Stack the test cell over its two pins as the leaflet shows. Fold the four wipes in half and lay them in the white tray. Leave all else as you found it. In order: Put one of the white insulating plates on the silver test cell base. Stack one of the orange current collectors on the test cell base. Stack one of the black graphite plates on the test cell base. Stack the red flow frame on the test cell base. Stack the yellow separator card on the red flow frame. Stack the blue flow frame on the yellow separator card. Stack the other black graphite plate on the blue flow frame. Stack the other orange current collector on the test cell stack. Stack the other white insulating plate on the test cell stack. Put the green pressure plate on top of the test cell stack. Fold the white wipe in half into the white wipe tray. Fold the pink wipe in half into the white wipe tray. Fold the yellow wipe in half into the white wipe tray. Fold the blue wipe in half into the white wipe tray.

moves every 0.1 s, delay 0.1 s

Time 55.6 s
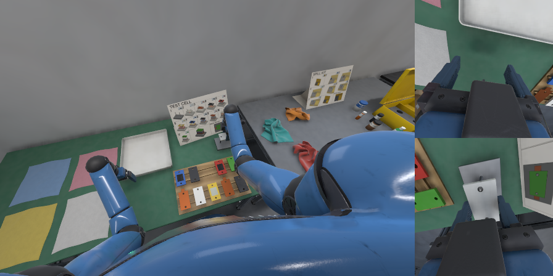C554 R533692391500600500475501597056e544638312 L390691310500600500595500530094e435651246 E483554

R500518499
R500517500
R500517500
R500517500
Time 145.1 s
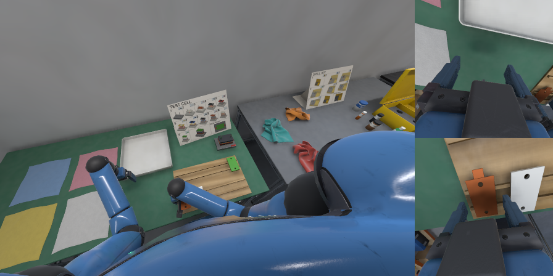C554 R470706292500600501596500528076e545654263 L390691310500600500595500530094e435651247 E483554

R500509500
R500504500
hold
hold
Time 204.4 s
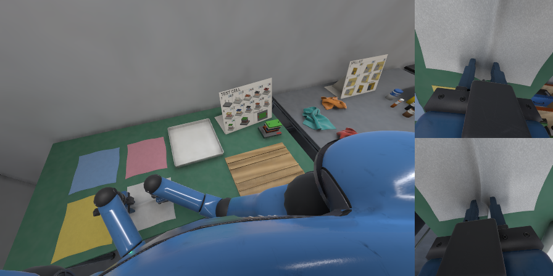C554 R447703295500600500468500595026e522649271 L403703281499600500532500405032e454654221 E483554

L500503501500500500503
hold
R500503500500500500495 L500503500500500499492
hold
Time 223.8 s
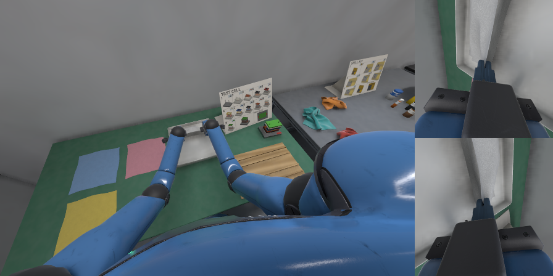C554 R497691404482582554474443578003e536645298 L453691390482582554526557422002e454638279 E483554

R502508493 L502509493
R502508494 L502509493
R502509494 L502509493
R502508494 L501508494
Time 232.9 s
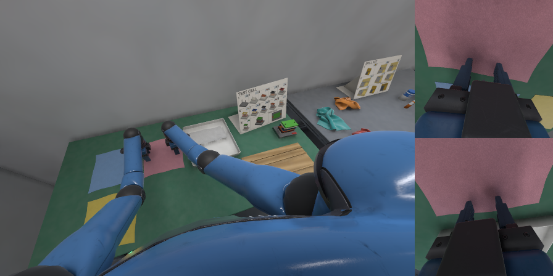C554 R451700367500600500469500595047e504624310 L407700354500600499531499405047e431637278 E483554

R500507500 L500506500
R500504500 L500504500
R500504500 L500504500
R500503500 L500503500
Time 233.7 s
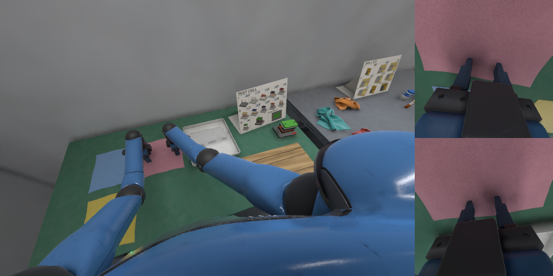C554 R450703368500600500469500595044e503623312 L406703354500600500531500405047e431637279 E483554

hold
hold
hold
R500502500500500500497 L500502500500500500497
hold
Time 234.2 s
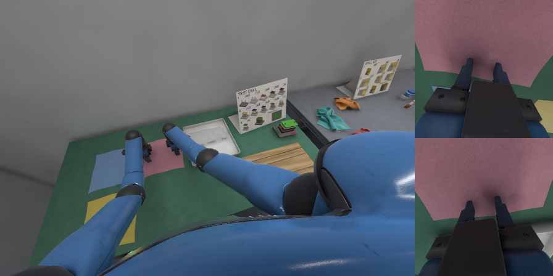C554 R450703368500600500469500595044e503623312 L406703354500600500531500405041e431637279 E483554

hold
hold
hold
hold
R500502500500500500497 L500502500500500500496
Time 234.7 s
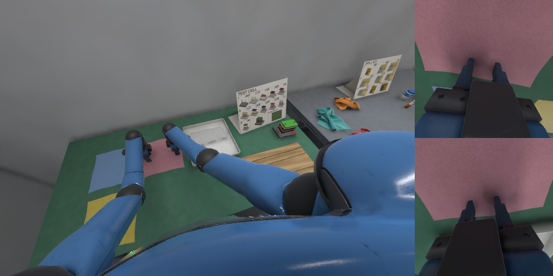C554 R450703367500600500469500595041e503623312 L406703354500600500531500405041e431637279 E483554

R500502500500500500497
hold
hold
L500502500
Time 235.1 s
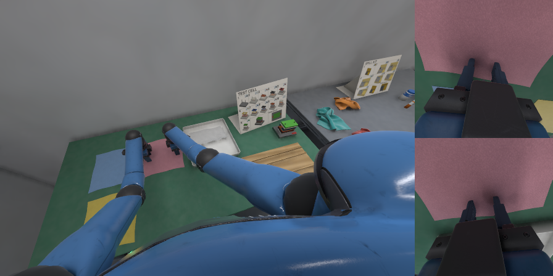C554 R450703367500600500469500595039e503623312 L407703354500600500531500405038e431637279 E483554

hold
R500502500500500500496 L500502500500500500497
hold
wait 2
R500502500500500500497 L500502500500500499497
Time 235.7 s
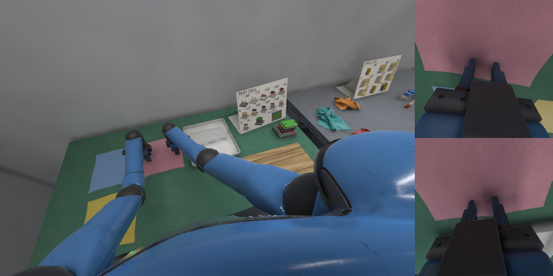C554 R450703367500600500469500595035e503623312 L407703354500600500531500405035e431637279 E483554

hold
L500502500500500500500
hold
R500502500500500501496 L500502500500500500496
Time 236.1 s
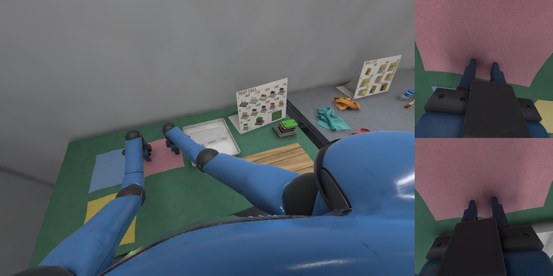C554 R450703367500600500469500595032e503623312 L407703354500600500531500405033e431637279 E483554

hold
R501502501500500500500
hold
R500502501500500500497 L500502500500500500497
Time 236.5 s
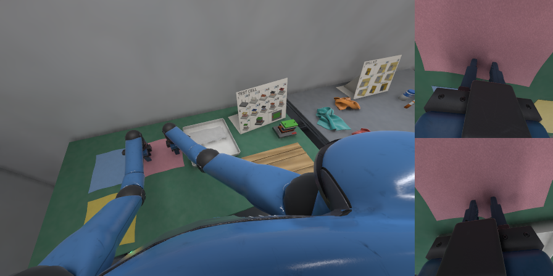C554 R450703367500600500469500595029e503623312 L407703354500600500531500405029e431637279 E483554

hold
hold
hold
R500502500500500500497 L500502501500500500496
hold
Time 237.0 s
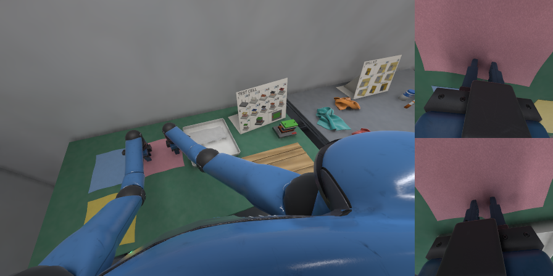C554 R450703368500600500469500595026e503623312 L407703354500600500531500405026e431637279 E483554

hold
hold
R501502500500500500497 L500502500500500500497
R501502500500500500497
hold
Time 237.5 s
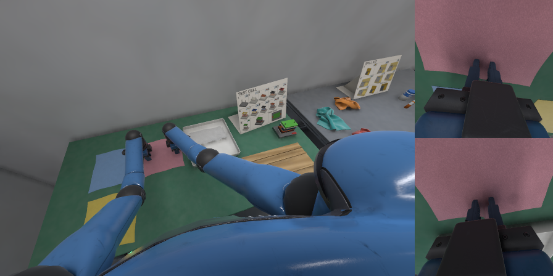C554 R451703367500600500469500595021e503623312 L407703354500600500531500405020e432637279 E483554

hold
R500502500500500500496 L500502500500500499497
hold
L500502501500500500500
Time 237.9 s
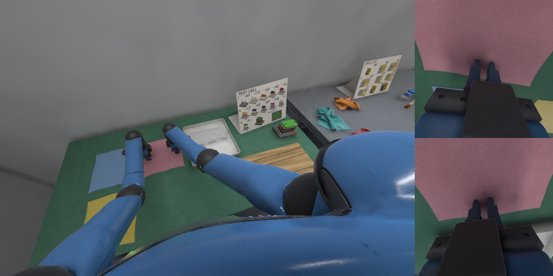C554 R450703367500600500469500595017e503623311 L407703354500600500531500405018e431637279 E483554

hold
R501502501500500500497 L500502500500500500496
hold
hold
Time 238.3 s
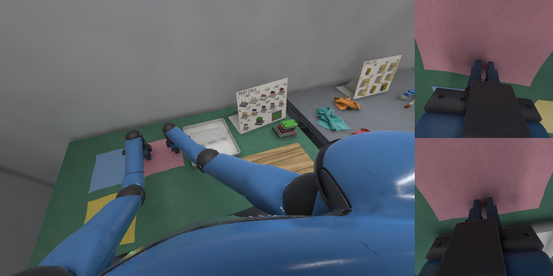C554 R451703367500600500469500595015e504623312 L407703354500600500531500405014e432637279 E483554

hold
R500502500500500500496 L500502500500500500497
hold
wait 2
R501503500500500500497 L499502500500500500497
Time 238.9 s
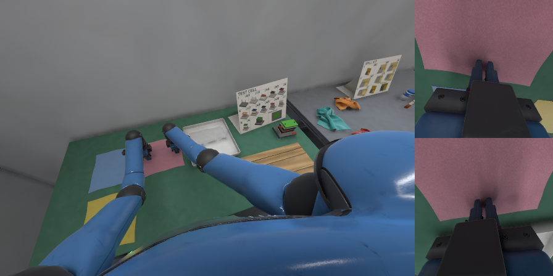C554 R450703367500600500469500595012e503623311 L407703354500600500531500405011e432637279 E483554

hold
L500502501500500500503
hold
R501503501500500499497 L500502500500500500497
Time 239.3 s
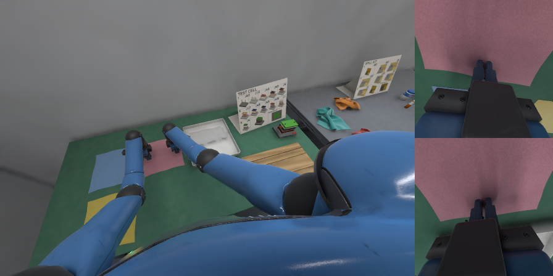C554 R450703367499600500469500595010e504623311 L407703354500600500531500405008e431637279 E483554

L500502500500500500497
R501502500500500500500
L499502500500500500507
hold
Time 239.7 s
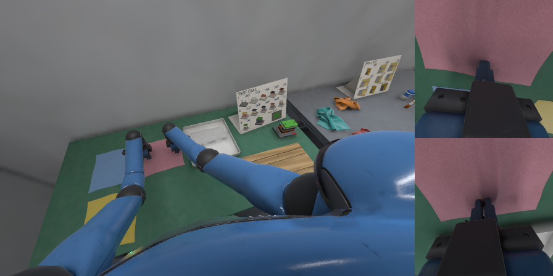C554 R450703367500600500469500595008e503623312 L407703354500600500531500405001e432637279 E483554

hold
R501503500500500500497 L500502499499500500497
hold
hold
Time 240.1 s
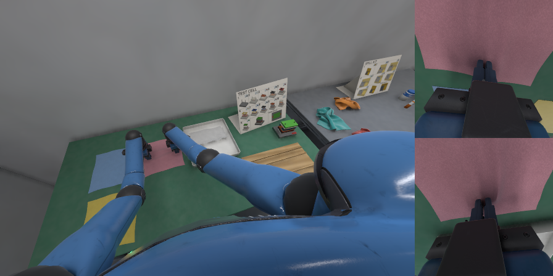C554 R450703367499600500469500595008e504623311 L407703354499600500531500405006e432637279 E483554

L500502500500500499506
hold
hold
hold
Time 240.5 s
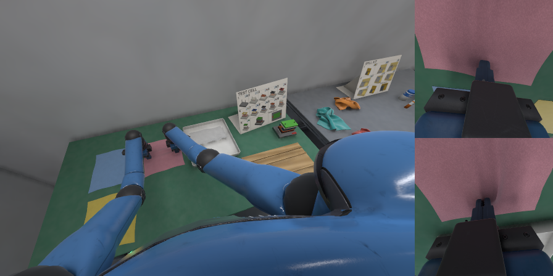C554 R450703368499600500469499595005e504623311 L407703354500600500531500405000e431637279 E483554

R501503500500500499507
R501503500500500499490
hold
hold
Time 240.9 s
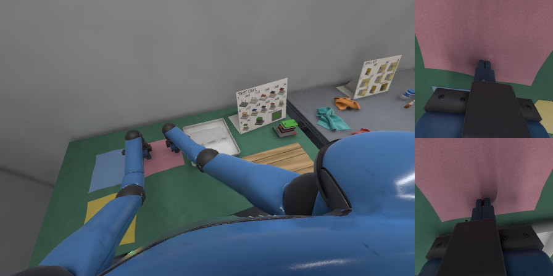C554 R450703368500600501469499595005e503623312 L407703354500600500531500405001e431637279 E483554

hold
hold
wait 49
R503501500 L500501499
R503500500 L500499499
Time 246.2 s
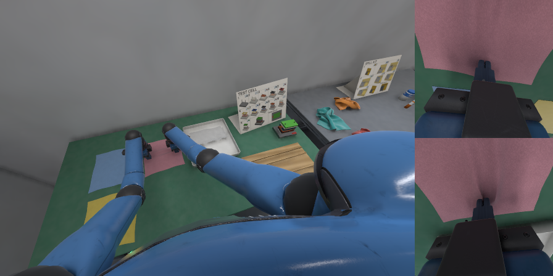C554 R450703368499600501469499595002e503623311 L407703354500600500531500405001e431637279 E483554

R502497500 L500497500
R502494499 L500494500500500500514
R501492499 L500493500
R500492499 L500495499500500500540
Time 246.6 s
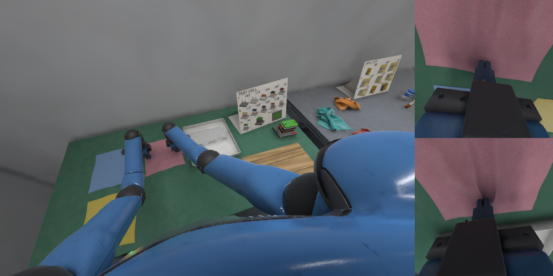C554 R451701367500600500469500595002e504624310 L407702354500600500531500405002e432637278 E483554

R500492500 L500497500500500500540
R500493500 L500500500500500500540
R500495500 L500500500500500500540
R500497500 L500500500500500500529
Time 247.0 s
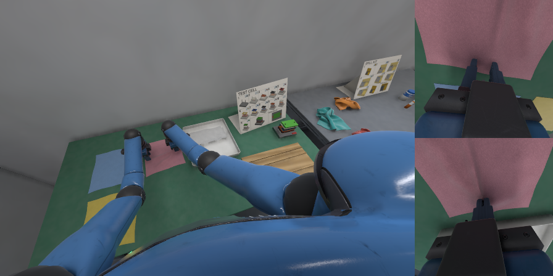C554 R451698367500600500469500595002e505625310 L407701354500600500531500405036e432637278 E483554

R500498500
hold
hold
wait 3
L501500500
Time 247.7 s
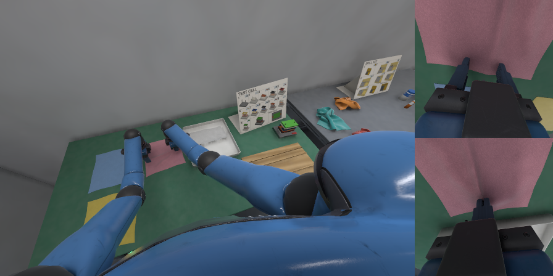C554 R451698367500600500469500595002e505625310 L407701354500600500531500405058e432637278 E483554

L503500500500500500507
R500501500 L505500501
R500503500 L506501501500500500509
R500504500 L506502501
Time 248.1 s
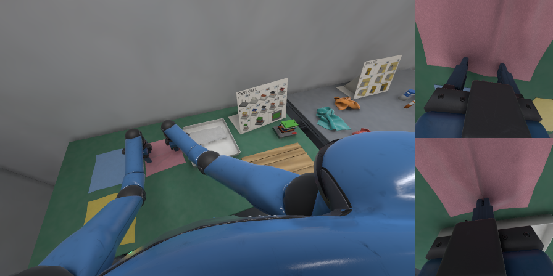C554 R451698367500600500469500595002e505625310 L408701354500600500531500405067e432637278 E483554

R501505499 L504503500
R501505499 L502503500
R500505500 L501503500
R499504500 L501504500
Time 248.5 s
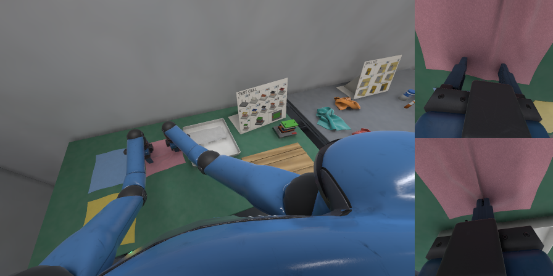C554 R451700367500600500469500595002e505625310 L410702354500600500531500405067e433637278 E483554

R500504500 L500504500
L500502500
L500502500
hold
hold
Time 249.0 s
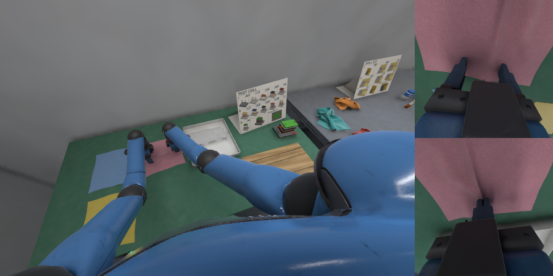C554 R451702367500600500469500595002e504624311 L410703355500600500531500405067e433637279 E483554

hold
hold
R499501501
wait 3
L500502500500500500496
hold
hold
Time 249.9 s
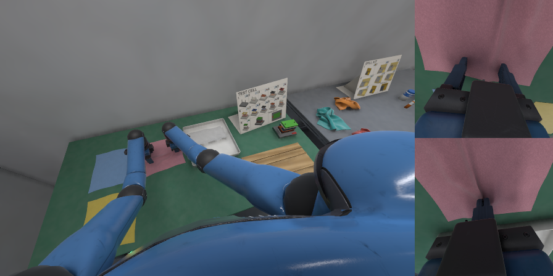C554 R450702368500600500469500595002e504624311 L410703355500600500531500405067e433637279 E483554

hold
hold
hold
L500502500500500500497
hold
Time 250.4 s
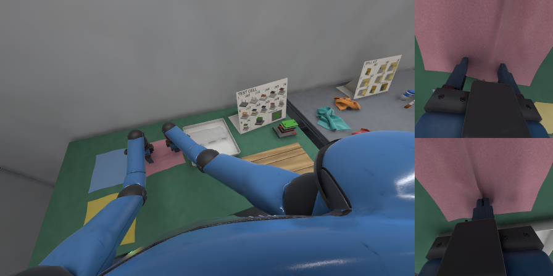C554 R450702368500600500469500595002e504624311 L410703355500600500531500405063e433637279 E483554

hold
hold
L500502500500500500496
hold
hold
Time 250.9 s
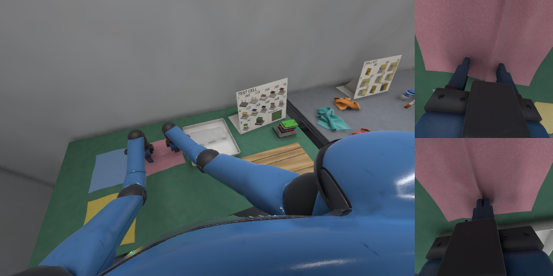C554 R450702368500600500469500595002e504624311 L410703355500600500531500405057e433637279 E483554

hold
L500502500500500500497
hold
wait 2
L500502499500500500497
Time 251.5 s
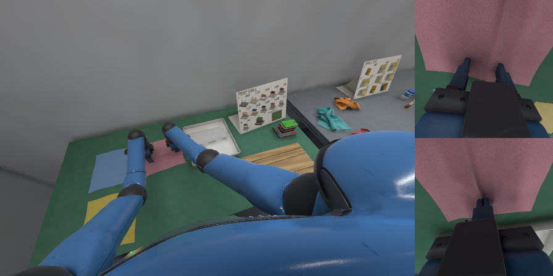C554 R450702368500600500469500595002e504624311 L410703355500600500531500405055e433637279 E483554

L500502499500500500497
hold
hold
L500502500500500500496
hold
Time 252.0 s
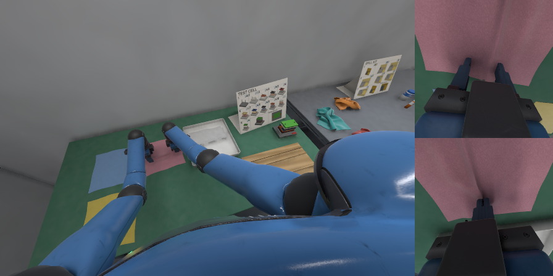C554 R450702367500600500469500595002e504624311 L410703355500600500531500405052e433637279 E483554

hold
hold
L500502500500500500497
hold
hold
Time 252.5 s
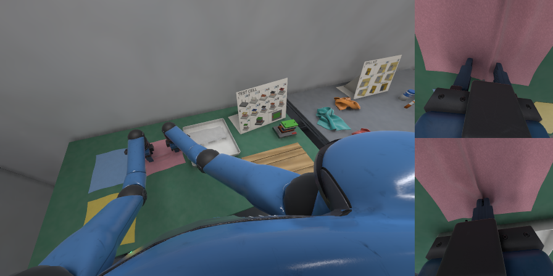C554 R450702368500600500469500595002e504624311 L410703355500600500531500405046e433637279 E483554

hold
L500502499500500500497
hold
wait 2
L500502500500500500496
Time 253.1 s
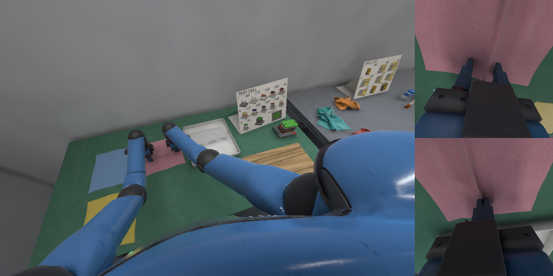C554 R450702367500600500469500595002e504624311 L410703355500600500531500405043e433637279 E483554

hold
hold
hold
L500502500500500499497
hold
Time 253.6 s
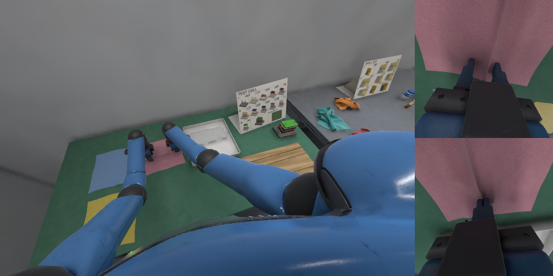C554 R450702368500600500469500595002e504624311 L410703355500600500531500405040e433637279 E483554

hold
hold
L500502499500500500497
hold
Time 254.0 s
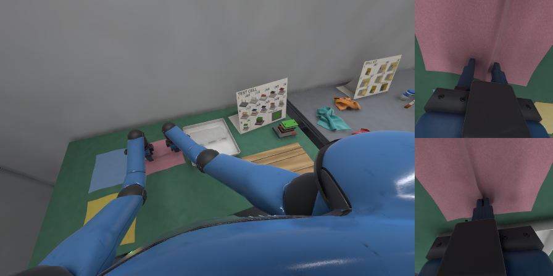C554 R450702368500600500469500595002e504624311 L410703355500600500531500405035e433637279 E483554

hold
hold
L500502499500500500496
hold
L500503500
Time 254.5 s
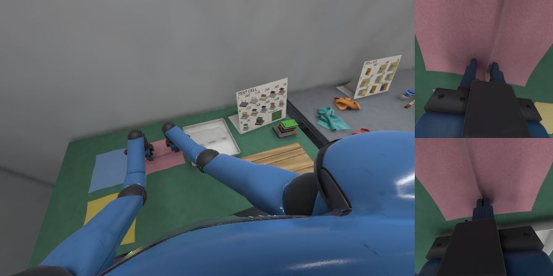C554 R450702368500600500469500595002e504624311 L410703355500600500531500405031e433637279 E483554

hold
L500502500500500500497
hold
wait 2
L500503500500500500497
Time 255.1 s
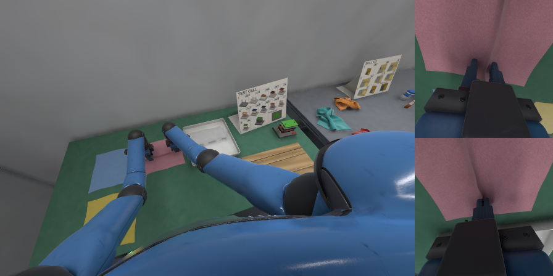C554 R450702368500600500469500595002e504624311 L410703355500600500531500405028e433637279 E483554

hold
hold
hold
L500502499500500500496
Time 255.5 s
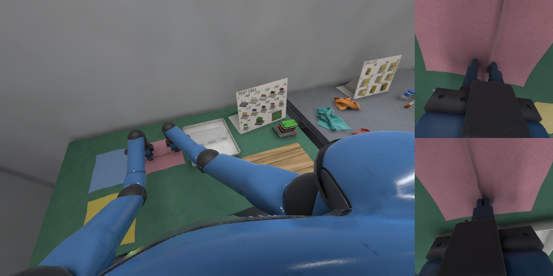C554 R450702368500600500469500595002e504624311 L410703355500600500531500405026e433637279 E483554

hold
L500503500
hold
hold
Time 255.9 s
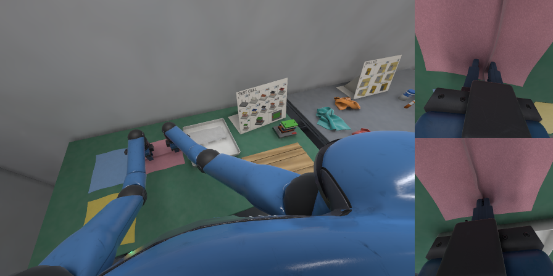C554 R450702368500600500469500595002e504624311 L410703355500600500531500405022e433637279 E483554

L500500500
hold
hold
hold
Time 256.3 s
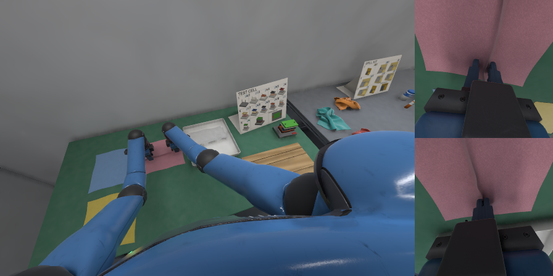C554 R451702367500600500469500595002e504624311 L410703355500600500531500405022e433637278 E483554

hold
L500502501
L500503501500500500494
L500503500
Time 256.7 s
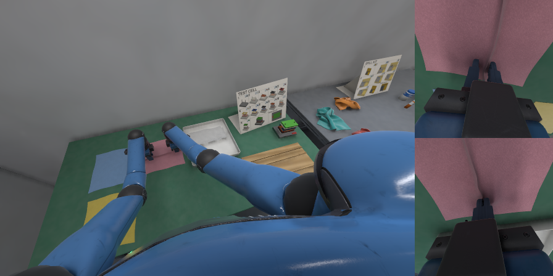C554 R450702368500600500469500595002e504624311 L410703355500600500531500405022e433637279 E483554

hold
hold
L500503500500500500496
hold
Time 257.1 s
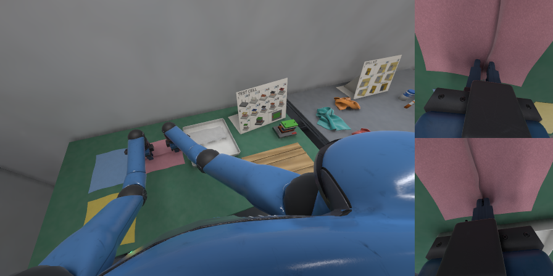C554 R450702368500600500469500595002e504624311 L410703355500600500531500405013e433637279 E483554

L500503500500500500496
hold
L500503500500500500495
L500503500500500500495
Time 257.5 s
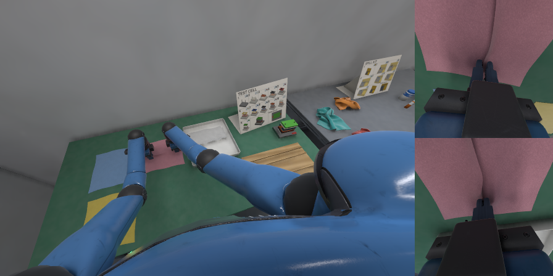C554 R450702368500600500469500595002e504624311 L410703355500600500531500405003e433637279 E483554

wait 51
L500501500500500500506
L500500500
L500498501500500500511
L499497502
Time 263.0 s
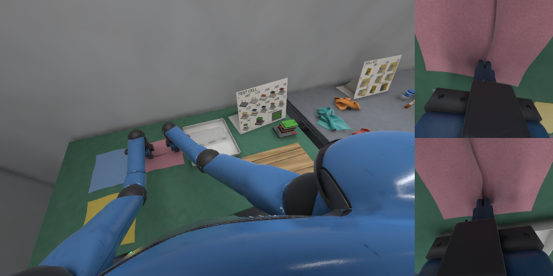C554 R451702367500600500469500595002e504624311 L410703355500600500531500405006e433637279 E483554

L499497503500500500509
L499498504
L498498505500500500508
L498499505
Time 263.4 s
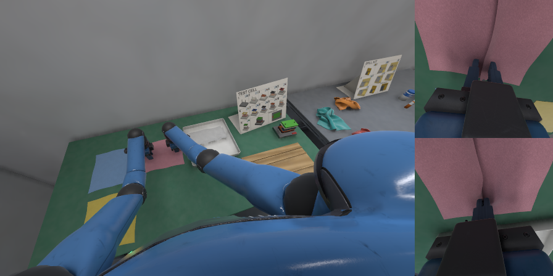C554 R451702367500600500469500595002e504624311 L409702356500600500531500405022e432636280 E483554

L498499505
L499500503
L500501501
L500502500
